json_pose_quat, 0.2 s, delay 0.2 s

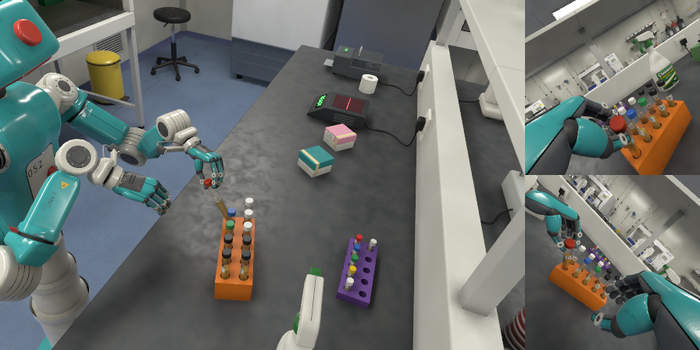R 376 -79 182, 27 22 -94, 96 0 28, 25, tips 10 13 82, 13 48 82, 3 48 83, -8 48 81, -18 50 72. L 452 31 156, 33 -50 -80, -87 17 -46, 11, tips 9 -18 82, 14 -39 83, 2 -39 83, -8 -33 81, -18 -35 72. Camera 603 -571 684, -6 78 -62, 98 15 11
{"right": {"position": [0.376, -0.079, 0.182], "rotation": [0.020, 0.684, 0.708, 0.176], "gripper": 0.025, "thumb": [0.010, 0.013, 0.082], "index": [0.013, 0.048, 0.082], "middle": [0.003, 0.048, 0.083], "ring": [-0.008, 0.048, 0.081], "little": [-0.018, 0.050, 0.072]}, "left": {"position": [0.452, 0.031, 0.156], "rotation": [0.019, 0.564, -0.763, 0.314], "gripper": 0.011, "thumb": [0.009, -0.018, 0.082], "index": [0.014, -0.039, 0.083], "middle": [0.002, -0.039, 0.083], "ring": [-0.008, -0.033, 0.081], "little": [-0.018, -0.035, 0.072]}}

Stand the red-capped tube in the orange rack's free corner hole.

{"right": {"gripper": 0.024, "middle": [0.002, 0.048, 0.084], "ring": [-0.008, 0.047, 0.081]}, "left": {"position": [0.483, 0.030, 0.162], "rotation": [0.122, 0.602, -0.755, 0.232], "gripper": 0.000, "thumb": [0.010, -0.029, 0.080], "index": [0.013, -0.032, 0.080], "middle": [0.003, -0.036, 0.082], "ring": [-0.008, -0.034, 0.081]}}
